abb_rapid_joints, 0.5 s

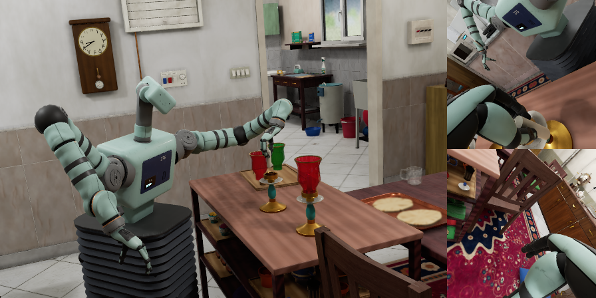R joints 20 146 -51 135 39 1 87, 353 -436 84, -9 1 -100, 100 1 -9, 81, tips 13 -10 103, 18 89 104, 3 90 105. L joints 55 77 -10 93 -111 140 60, 448 342 211, 0 0 -100, 27 96 0, 11, tips 13 -26 105, 17 -50 105, 3 -49 106. Torso joints 156. Base. Camera 1194 -1358 683, -48 85 -23, 88 47 -9
T_ROB_R: MoveAbsJ [19.7,145.9,-50.8,134.9,39.2,1.0,86.7], vmax, fine, tool0;
T_ROB_R: g_MoveTo 80.6;
T_ROB_R: Set_thumb [12.7,-10.4,103.3];
T_ROB_R: Set_index [17.8,89.0,104.3];
T_ROB_R: Set_middle [3.4,89.6,105.3];
T_ROB_L: MoveAbsJ [55.4,77.3,-9.9,93.2,-110.6,139.8,60.2], vmax, fine, tool0;
T_ROB_L: g_MoveTo 10.5;
T_ROB_L: Set_thumb [13.0,-26.4,104.7];
T_ROB_L: Set_index [17.4,-50.1,105.0];
T_ROB_L: Set_middle [3.1,-49.0,105.7];
Set_torso [156.2];
Set_base [0.0,0.0,0.0];

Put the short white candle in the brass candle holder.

T_ROB_R: MoveAbsJ [19.6,145.4,-50.7,134.8,39.2,0.5,86.7], vmax, fine, tool0;
T_ROB_L: MoveAbsJ [63.5,66.4,-11.0,93.1,-117.4,138.9,73.0], vmax, fine, tool0;
T_ROB_L: g_MoveTo 0.0;
T_ROB_L: Set_thumb [14.0,-40.0,100.4];
T_ROB_L: Set_index [17.2,-42.6,103.0];
T_ROB_L: Set_middle [3.7,-42.1,102.7];
Set_torso [157.6];
Set_base [0.1,0.1,0.0];
